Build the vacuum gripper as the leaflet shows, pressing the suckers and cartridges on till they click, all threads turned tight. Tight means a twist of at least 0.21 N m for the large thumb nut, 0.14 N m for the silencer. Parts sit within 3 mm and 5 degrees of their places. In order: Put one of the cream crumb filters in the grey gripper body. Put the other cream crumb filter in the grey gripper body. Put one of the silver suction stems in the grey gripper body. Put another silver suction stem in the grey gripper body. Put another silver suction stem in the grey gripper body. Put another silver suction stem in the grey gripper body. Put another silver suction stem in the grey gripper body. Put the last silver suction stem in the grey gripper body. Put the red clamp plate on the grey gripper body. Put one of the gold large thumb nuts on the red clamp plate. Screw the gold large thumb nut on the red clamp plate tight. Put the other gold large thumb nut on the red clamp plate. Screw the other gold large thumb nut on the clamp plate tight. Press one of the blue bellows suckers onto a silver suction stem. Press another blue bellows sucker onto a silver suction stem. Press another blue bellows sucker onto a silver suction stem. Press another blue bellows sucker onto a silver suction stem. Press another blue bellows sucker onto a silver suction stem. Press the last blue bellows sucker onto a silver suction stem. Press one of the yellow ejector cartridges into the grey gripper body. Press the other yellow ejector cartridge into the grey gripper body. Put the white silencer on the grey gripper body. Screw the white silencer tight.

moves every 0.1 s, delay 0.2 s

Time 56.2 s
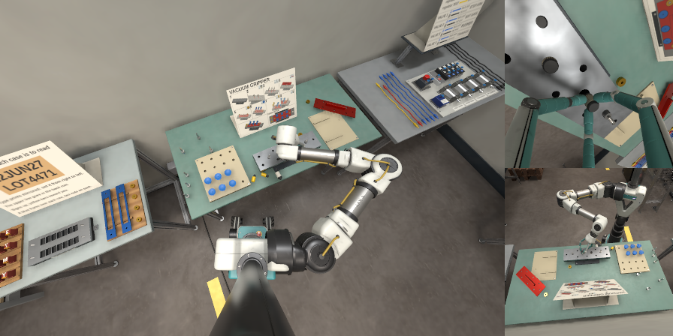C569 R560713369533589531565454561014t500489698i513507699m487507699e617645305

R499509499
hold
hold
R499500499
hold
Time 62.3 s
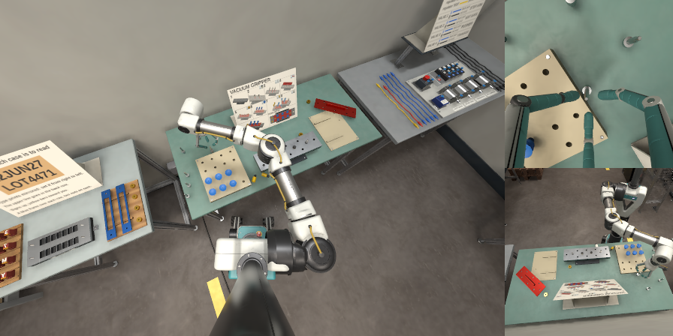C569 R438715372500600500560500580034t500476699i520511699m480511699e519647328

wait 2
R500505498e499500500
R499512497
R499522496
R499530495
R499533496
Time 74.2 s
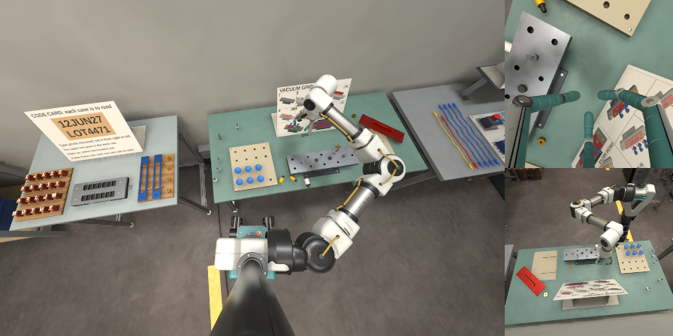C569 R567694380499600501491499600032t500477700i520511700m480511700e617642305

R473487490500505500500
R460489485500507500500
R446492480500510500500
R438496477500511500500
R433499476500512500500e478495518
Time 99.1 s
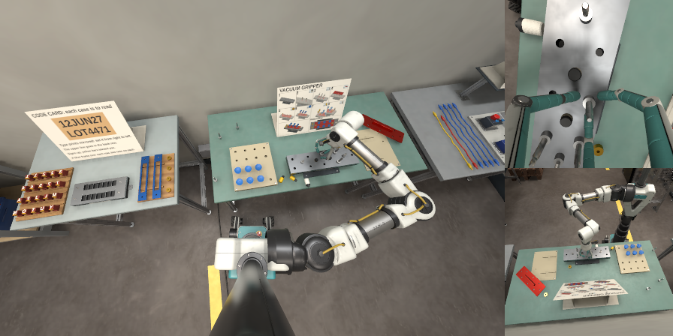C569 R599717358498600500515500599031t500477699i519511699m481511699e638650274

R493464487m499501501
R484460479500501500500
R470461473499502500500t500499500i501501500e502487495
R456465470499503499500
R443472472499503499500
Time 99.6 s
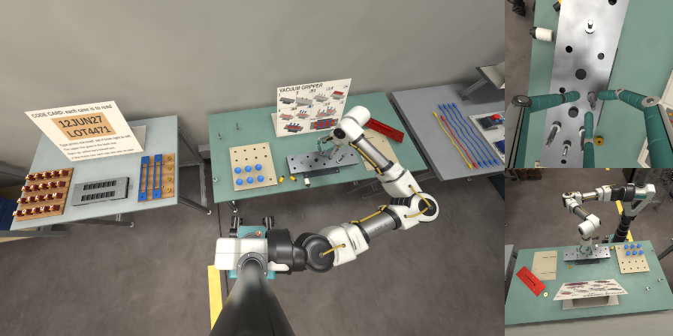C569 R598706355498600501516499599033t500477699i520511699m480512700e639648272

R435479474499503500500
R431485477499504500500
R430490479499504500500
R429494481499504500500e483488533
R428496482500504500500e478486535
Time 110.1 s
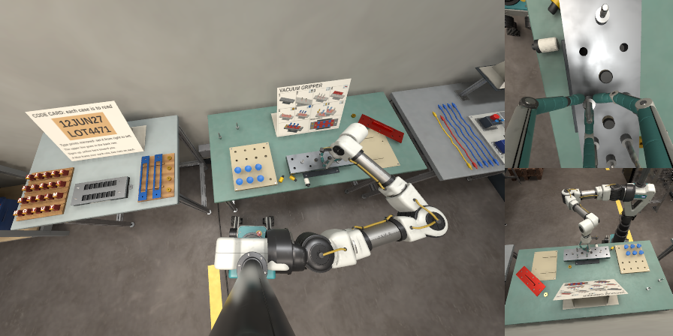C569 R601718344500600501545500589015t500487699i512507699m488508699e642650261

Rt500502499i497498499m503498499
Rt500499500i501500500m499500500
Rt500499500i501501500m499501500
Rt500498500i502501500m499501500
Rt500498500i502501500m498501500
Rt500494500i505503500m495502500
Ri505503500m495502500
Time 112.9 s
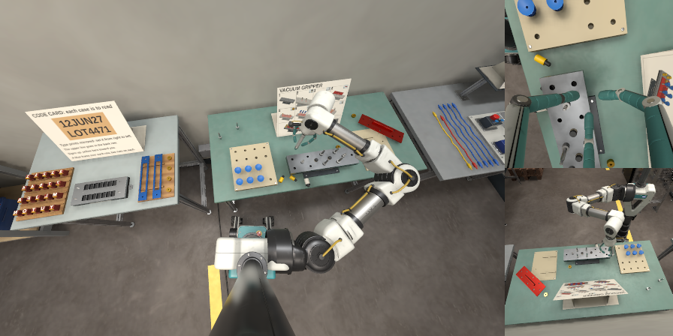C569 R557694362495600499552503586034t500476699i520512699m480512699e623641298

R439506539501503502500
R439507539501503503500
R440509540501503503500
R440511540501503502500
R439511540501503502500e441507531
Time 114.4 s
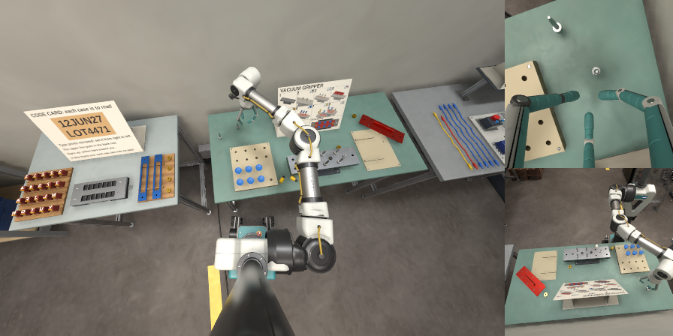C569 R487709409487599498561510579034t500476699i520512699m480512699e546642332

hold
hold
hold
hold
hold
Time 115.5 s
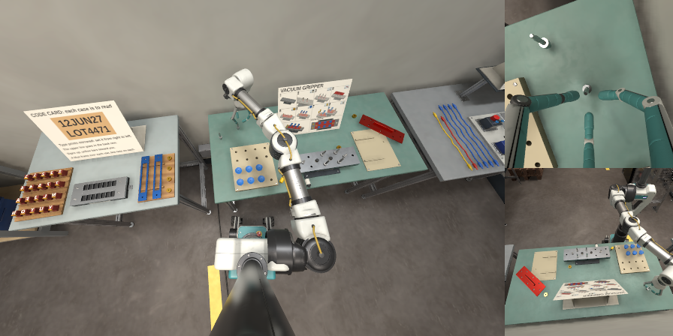C569 R480715414486599499562510578034t500476699i520512699m480512699e531645331

hold
R498505496
R496512496
R494523495
R493530495
R493534495
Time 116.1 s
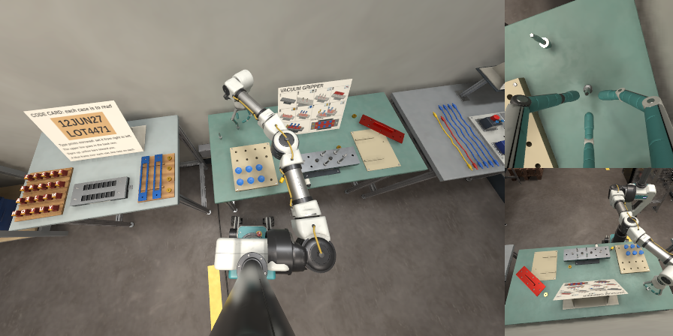C569 R480716414486599499562510578034t500476699i520512699m480512699e532646331

R494532496
R495526497
R497518498
R498510497
R499505497
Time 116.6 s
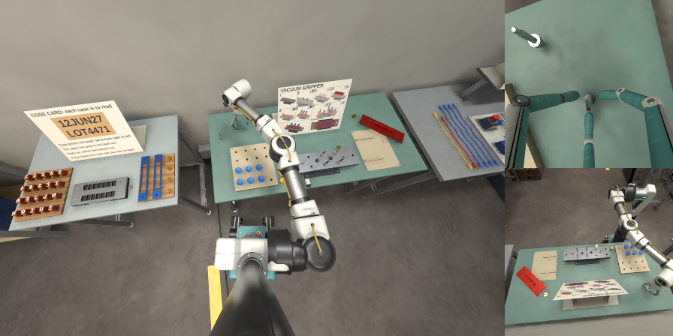C569 R478729413486599499562510578034t500476699i520512699m480512699e530653331

hold
Rt500501500i498498500m502499500
Rt500507500i496497500m504498500
R500498497t500509500
Rt500503500i496498500m504498500
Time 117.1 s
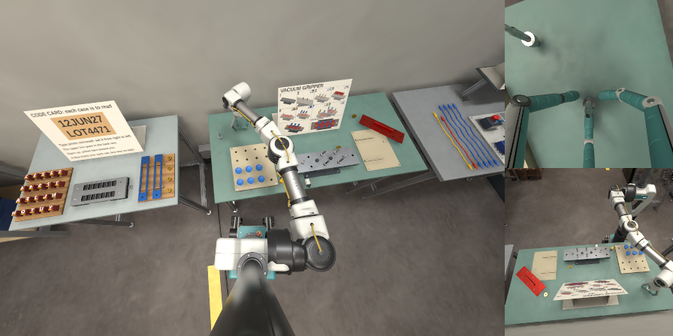C569 R477732413486599499562510578034t500476699i520512699m480512699e529655331

Rt500503500i496498500m503498500
Ri496498500m503498500
Rt500502500i498499499m502498499
Rt500505498i492496497m507495497
Rt500507498i491495497m509495497
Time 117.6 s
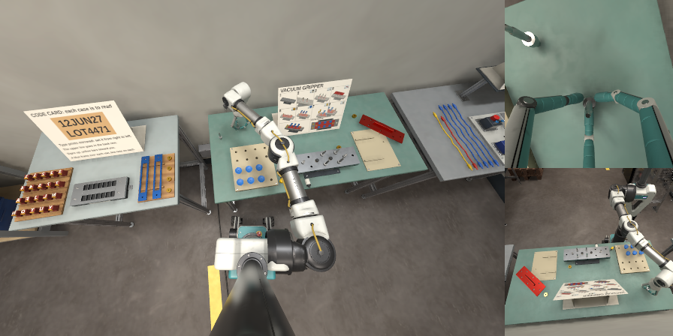C569 R477732413486599499562510578019t500485699i514508699m486509699e529655331

hold
hold
R500491497
R502483496i492495497m508495497
R510476492501497500500e528485506
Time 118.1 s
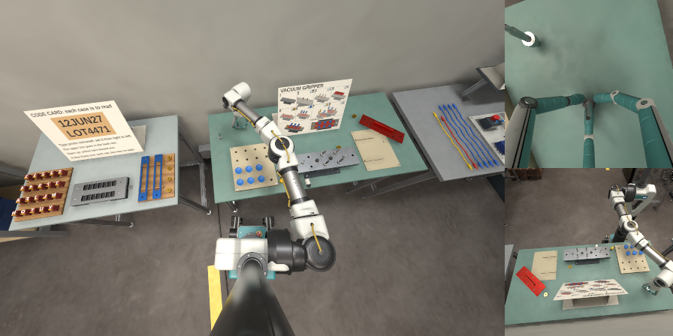C569 R477732413486599499562510578016t500486698i512507699m487508699e530655331

R522473485500494500500e549482507
R536473477500490500500e570481506
R547473471500487500500e577483503
R555476467500484499500t500507497i490494496m510494496e579486497
R558477465500483499500t500508498i489493496m512493496e575488492
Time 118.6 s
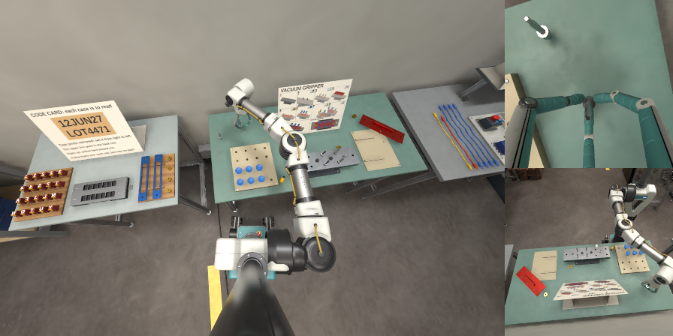C569 R483724410486599499558509581016t500486699i512507699m487508699e544649333

R559480464499482499500t500508497e569491488
R559481465499482499500e566491483
R559484465499482499500
R559485465499482500500
R559485465499482500500
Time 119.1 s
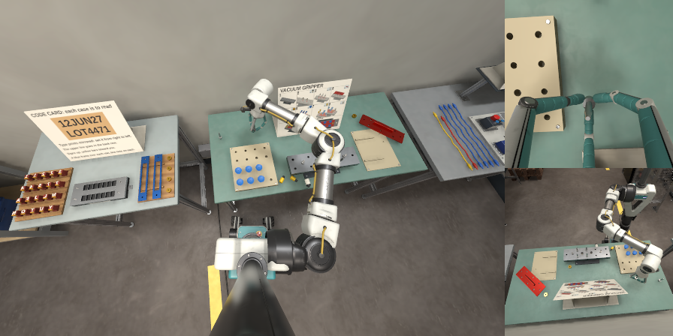C569 R506715397488599497538508592015t500486698i512507699m488507699e575644330

R560486464499482500500
R560487464499483499500e552496470
R560489464499483499500e550498468
R560489465499482499500e547498466
R560491465499482500500e545500464
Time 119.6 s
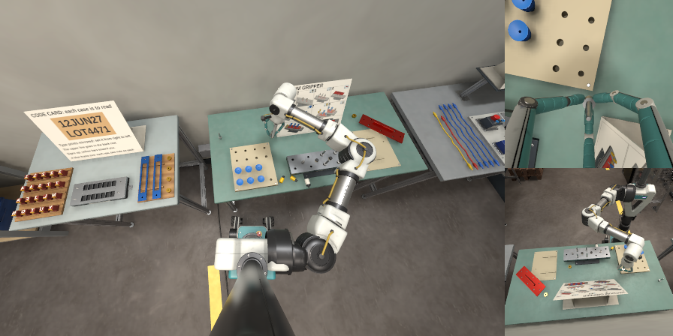C569 R530710383489599494514507599015t500486698i512507699m488507699e600642319

R560491465499482500500
R561493464499482500500
R561495464498482500500
R560497464498482500500
R556501466498483500500
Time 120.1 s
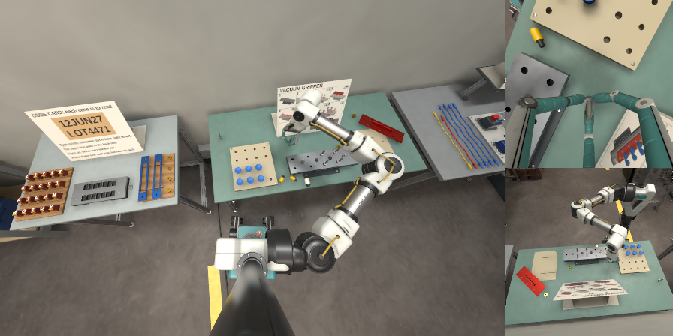C569 R555707369491599491489508599015t500486698i512507699m488507699e619642304

R551504469499485500500
R538508477499489500500
R526511484499492500500
R513509491t500508498i488494495m511492495
hold
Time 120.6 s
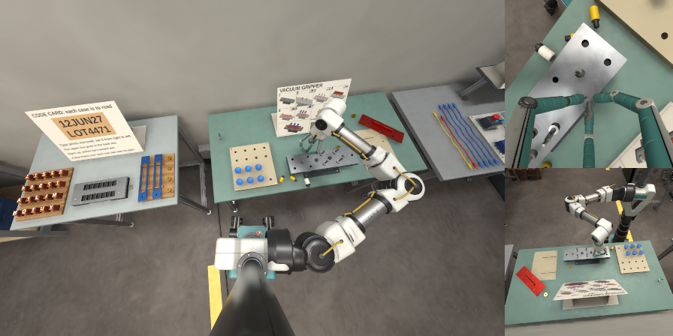C569 R577708356493599488467509594015t500486698i512507699m488507699e631645288

hold
R499499499500500499500
R499498499
hold
R498499499501500499500
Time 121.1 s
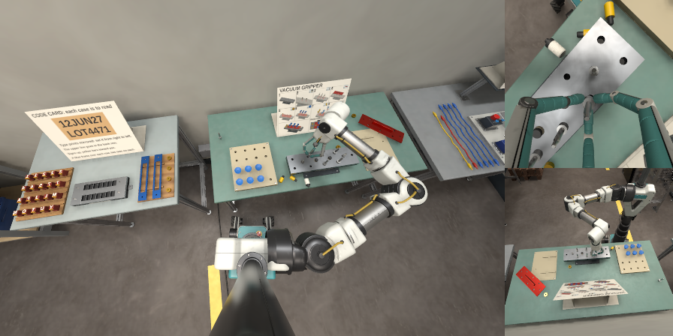C569 R580711354493599487463510593015t500486698i511507698m487507699e632647285

R497501499503500497500
R497504500503500496500i490493496m512494495
R497507499503500496500e502500497
R498509499
R498510499
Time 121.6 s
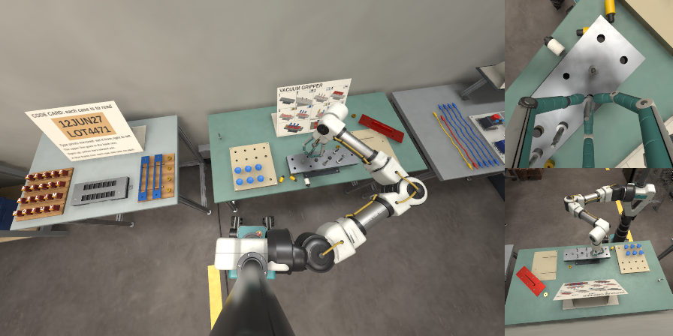C569 R580711355496599489464509593015t500486698i512507698m487507698e632647285

R499510499
R499511499
R499510499
hold
hold
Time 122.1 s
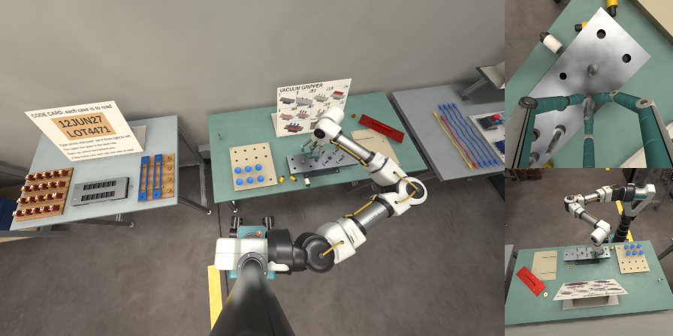C569 R580715355498600491464508593015t500486698i512506698m488507698e633647285

hold
hold
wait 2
R498499501i488495496m511493496
hold
hold
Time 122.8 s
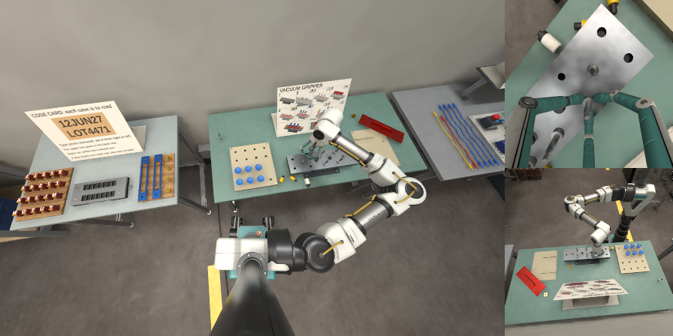C569 R580717355498600491464508593015t500486699i512506698m488507698e633648285

hold
Rt500505498i494497498m506497498
Rt500501500i499500500m501500500
Rt500499500i501501500m499501500
Rt500499500i501501500m498501500
Rt500498500i502501500m498502500
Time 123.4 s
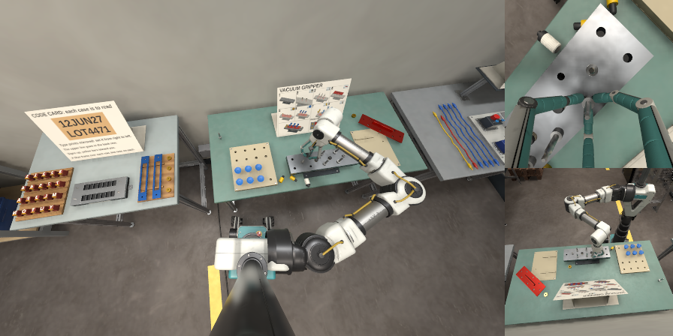C569 R580717355498600490464508593016t500485699i512506699m487506698e632648286

Rt500498500i502501500m497502500
Rt500495500i505503500m494504501
Ri505503500m493505501
Rm493505502
Rm493505502
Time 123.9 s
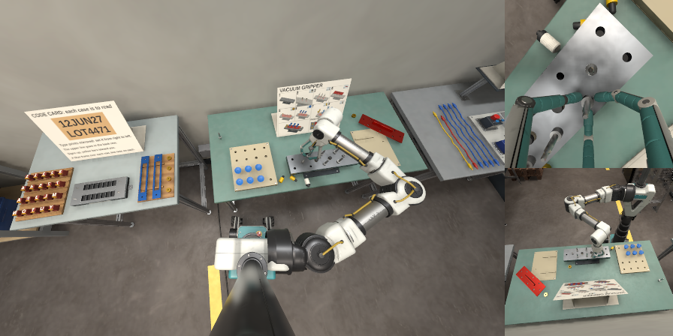C569 R580717355498600491464508593023t500481699i515508699m485508698e632648286

R499496499
R500489500m494505502
R500480500m495504502
R499469500m501500500
R499461500m504497499
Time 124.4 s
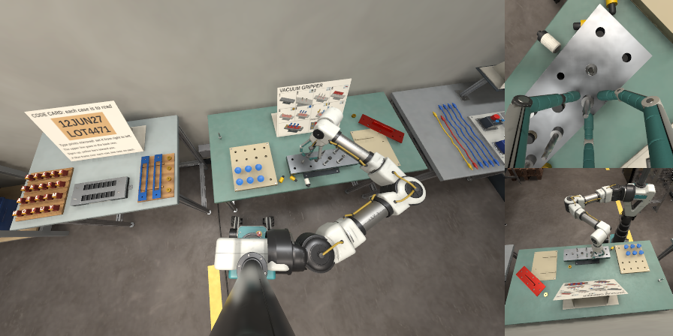C569 R580716355498600491464508593034t500478699i519511699m477513700e632647286

R499454500
R499455499i501501501e498483501
R498460499
R498471499
R499483499
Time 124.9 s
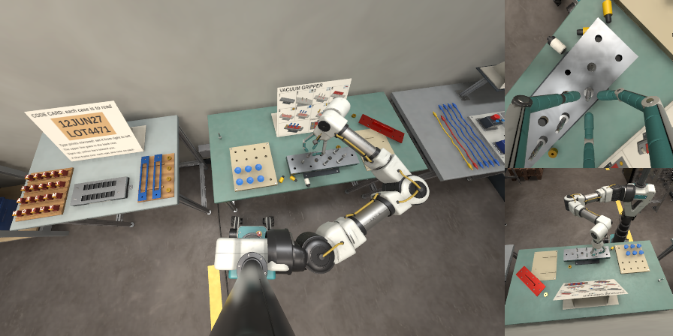C569 R580702356498600491464508593032t500478699i519511699m480512699e632643286

R499492499
hold
hold
hold
B500500504
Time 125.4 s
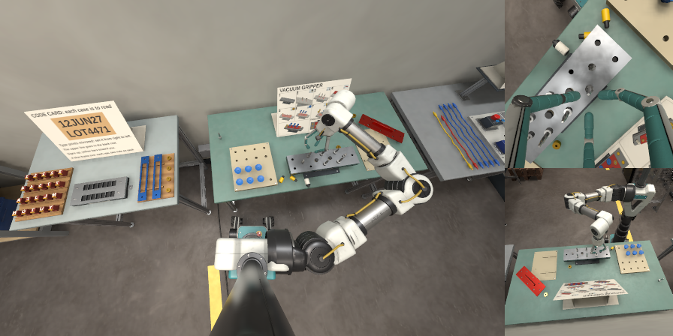C569 R580695355498600491464508593033t500478699i520512700m480512699e631640287

B500501516
B501502534
B501502550
B502503559
B502503561
B502503556
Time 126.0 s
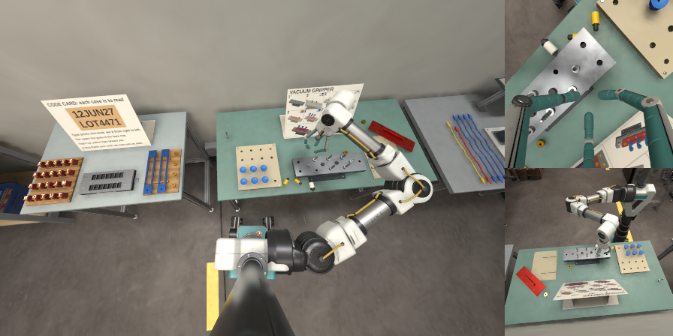C569 R579695356498600491464508593033t500478699i520512700m480512699e630639287

B501502544
B501501525
hold
hold
hold
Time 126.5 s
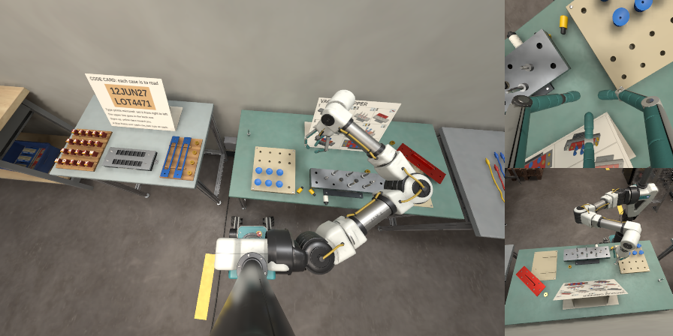C569 R580695355498600490464508593033t500478699i520512700m480512699e632639286

hold
hold
hold
R493493502t500499500
R486488506
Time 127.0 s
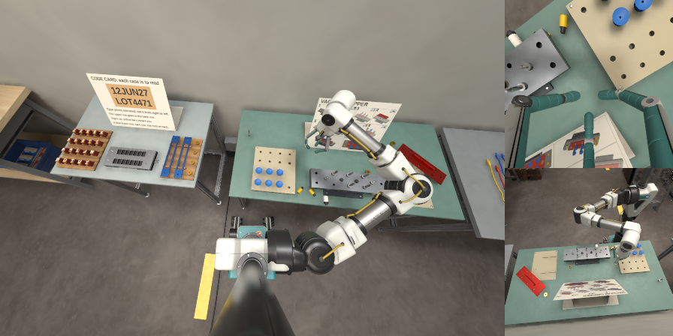C569 R580695355498600491464508593033t500478699i520512700m480512699e631640287

R471486514501499500500
R457489521502498500500
R445494528502497500500
R438499532502497499500e462493544
R434504534502497499500e458493544
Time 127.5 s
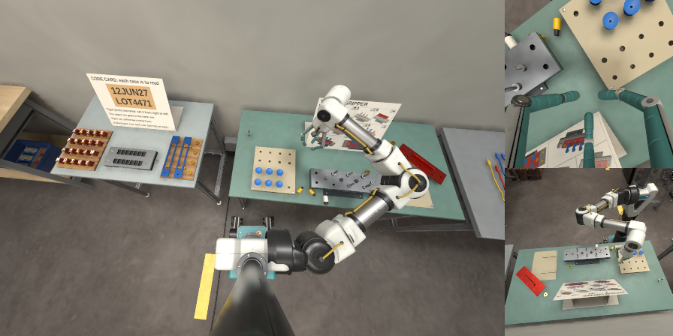C569 R573692359498600491463507593034t500477699i520512700m480512699e626638293

R433507534503498500500
R433509534503498500500
R434512533503498500500
R434514534503497500500
R434515533503497500500e446506534
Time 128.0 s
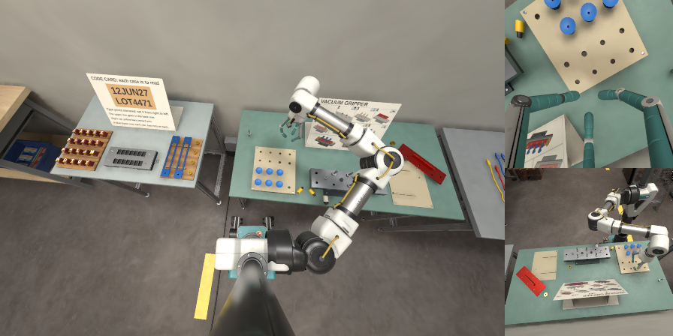C569 R548693373499600494460506591034t500477699i520512700m480512699e610635311

R434516533503497500500e443505531
R434518533503497500500e439506529
R435521532503497500500
R437524532503498500500
R441526530503498500500
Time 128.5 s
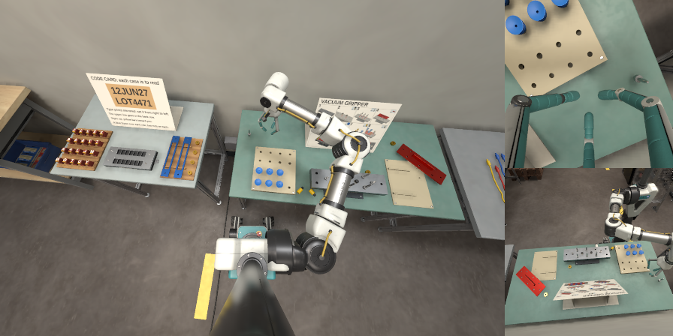C569 R522700387500600496456503590034t500477699i520512700m480512699e587637325

R447527526503498500500
R460526519
R474522512
R487515506502499500500
hold
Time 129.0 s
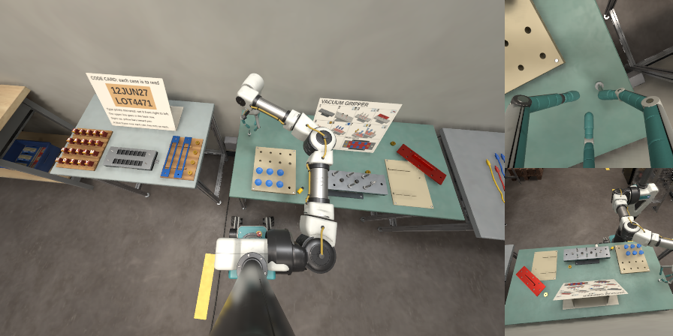C569 R500710399500600498453502588034t500477699i520512700m480512699e562642332

hold
hold
hold
R498505498
R497512498e498504500
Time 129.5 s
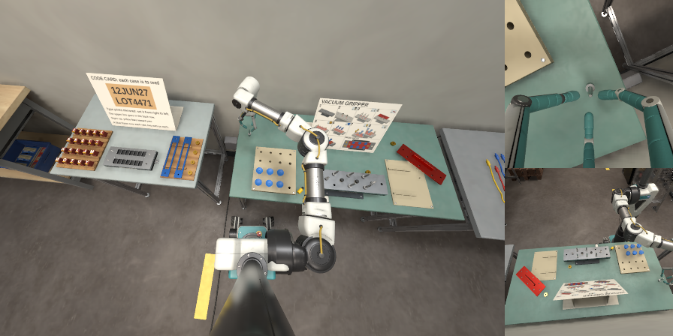C569 R497715401500600500453500588034t500477699i520512700m480512699e559645333

R496523497
R495530497
R496533497
R497532498
R499526498
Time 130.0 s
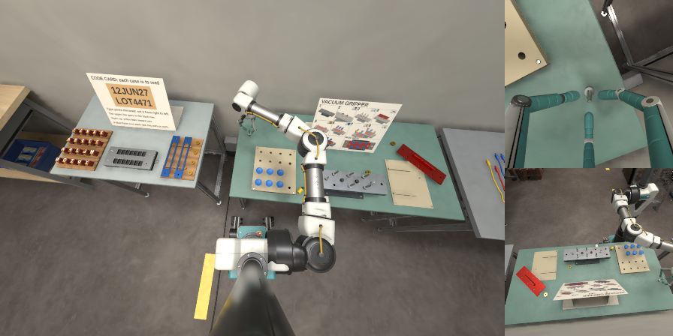C569 R496721401500600500453500588034t500477699i520512700m480512699e559647333

R499519498
R499511498
hold
hold
Rt500502500i497498499m502499500
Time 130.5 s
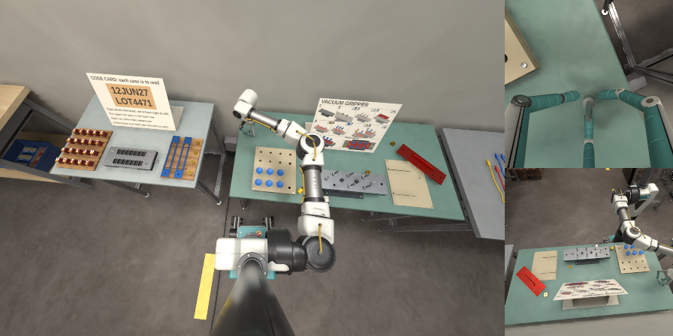C569 R496731400500600500453500588034t500477699i520512700m480512699e559653333

Rt500504500i495497499m504498500
Ri495497500m504498500
Rt500504500i496498500m504498500
Rt500504500i496498500m504498500
Rt500504500m504498500
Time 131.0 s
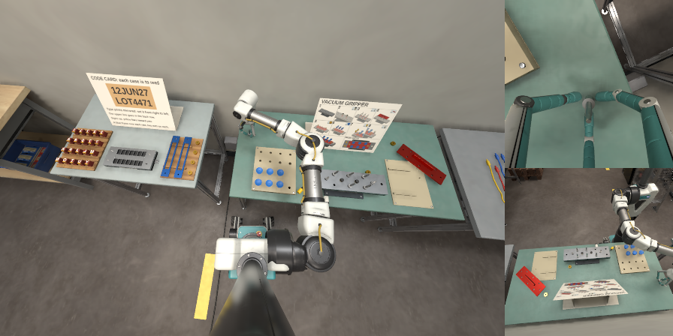C569 R496732400500600500453500588025t500480699i516509699m483510699e559653333

Rt500501500m502498500
Rt500505499i493496498m507495498
Rt500509497i488493495m512493495
Rt500510497i487493495m513493495
hold
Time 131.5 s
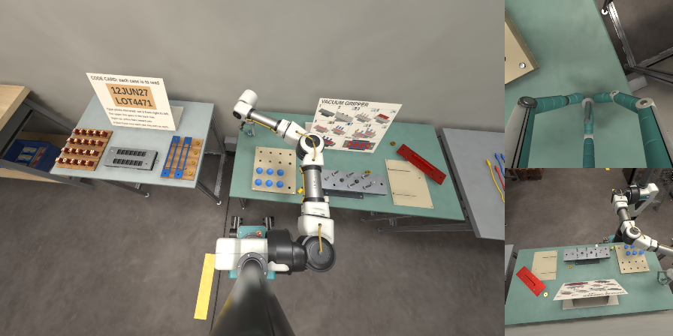C569 R496732400500600500453500588016t500485699i512507699m487507699e559653333

Rm512493495
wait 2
R500491499
R502483497
R510476489
R520474479e532485496
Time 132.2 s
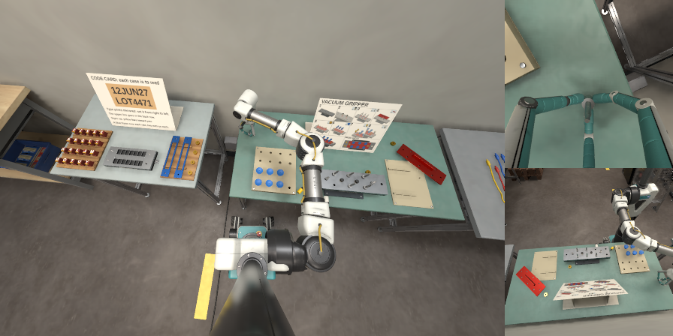C569 R496731400500600500453500588015t500485699i511506699m488507699e559653333

R533474468e552484490
R542476459e564485484
R548478453e569488479
R551480450e568490475
R552482449e566492471
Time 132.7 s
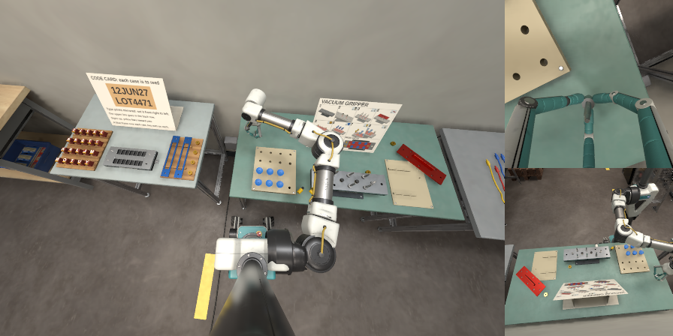C569 R507721390500600501453499588015t500485699i511506699m488507699e574647330

R553483449499499500500e563494468
R553485449e561495464
R554486450e558497461
R554486450e557496456
R554487450
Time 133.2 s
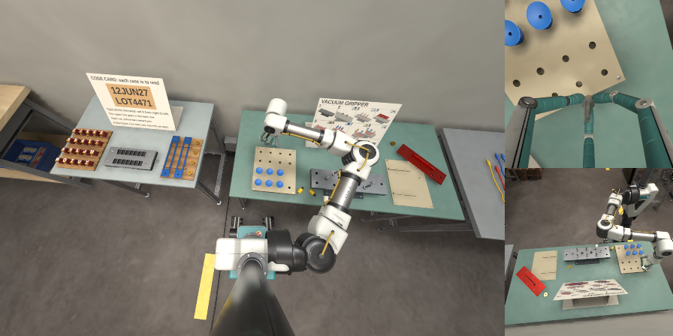C569 R528715370500600501452499588015t500485699i511506699m488507699e601644318

R554488450
R554488450499499499500
R554490450
R554490451
R555490452
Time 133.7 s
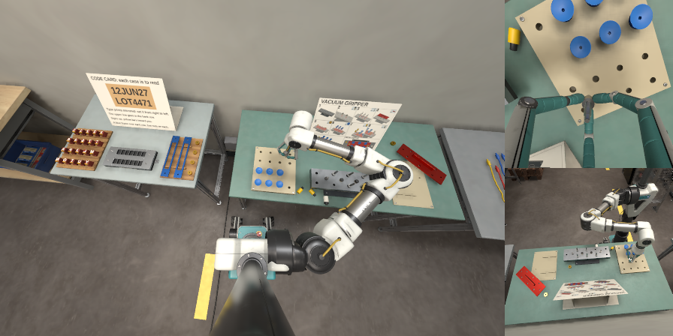C569 R550710351499600501452499587015t500485699i511506699m488507699e623643299

R556491452
R556492452
R557493453
R557494453499499500500
R558494454
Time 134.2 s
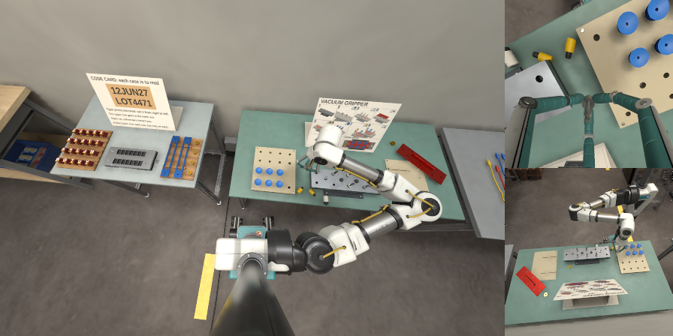C569 R573707332500600501451499587015t500485699i511506699m488507699e638645273

R559496457
R560498459
R556502468
R550506477e499512450
R537509491
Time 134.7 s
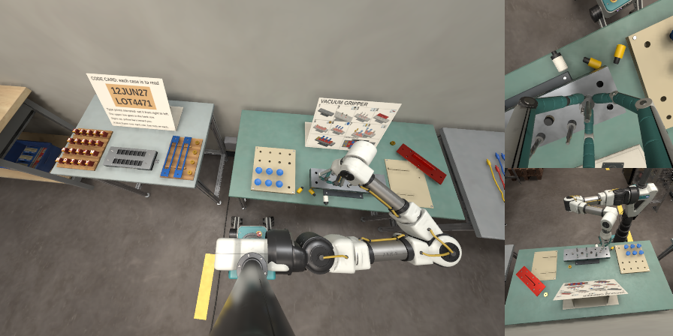C569 R596706315499600501450499587015t500485699i511506699m488507699e645650242

R524510502
R512507506
R504503504500499499500
hold
hold
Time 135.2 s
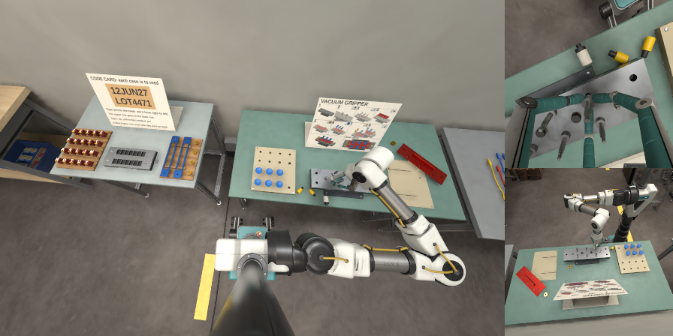C569 R609708312499600500450500587015t500485699i511506699m488507699e645652229

R499499499500500499500
hold
hold
R498502500499500499500
R498506501498500499500
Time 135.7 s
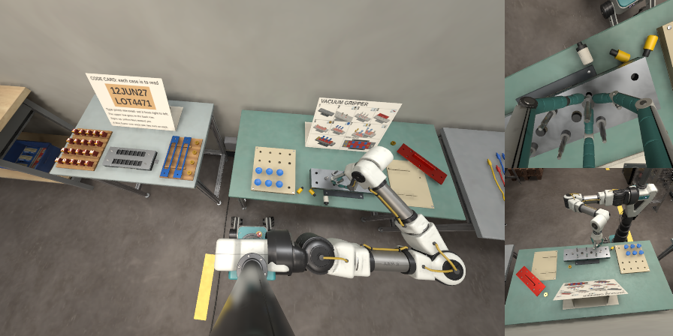C569 R609709312500600500450500586015t500485699i511506699m488507699e645652229

R498509501
R499509500
R499508499
R499508499
R499509499
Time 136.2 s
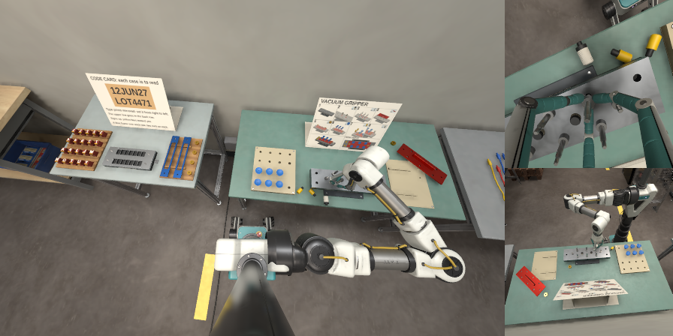C569 R609712313501600498450502586015t500485699i511506699m488507699e645652231

R499510499
hold
R499503499
hold
hold
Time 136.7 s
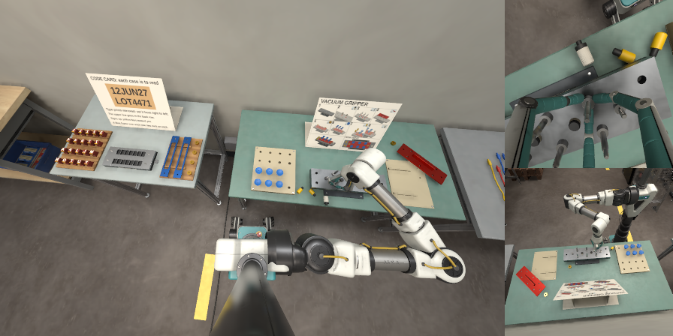C569 R609716313501600498450502586015t500485699i511506699m488507699e645652230

hold
Rt500507498i492495497m508494497
Rt500502499i497498499m503498499
Rt500499500i501500500m499500500
Rt500499500i501501500m499501500
Rt500498500i502501500m499501500
Rt500498500i502501500m498501500
